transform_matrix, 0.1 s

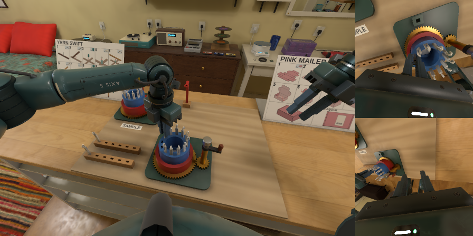R 385 -367 244, 5 38 -92, -24 -89 -38, 34. L 446 1 139, -2 -1 -100, -73 -68 2, 9. Base. Head -6 43. Camera 111 -8 508, 73 -7 -68, -10 -100 0
right matrix: 0.970 -0.239 0.054 0.385 -0.241 -0.892 0.383 -0.367 -0.044 -0.384 -0.922 0.244; gripper: 0.034
left matrix: 0.679 -0.734 -0.016 0.446 -0.734 -0.679 -0.013 0.001 -0.001 0.021 -1.000 0.139; gripper: 0.009
base: 0.000 0.000 0.000
head: -0.099 0.749

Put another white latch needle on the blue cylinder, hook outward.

right matrix: 0.970 -0.237 0.053 0.385 -0.239 -0.892 0.383 -0.367 -0.043 -0.384 -0.922 0.245
left matrix: 0.679 -0.734 -0.018 0.446 -0.734 -0.679 -0.013 0.001 -0.002 0.022 -1.000 0.134; gripper: 0.000
head: -0.097 0.750
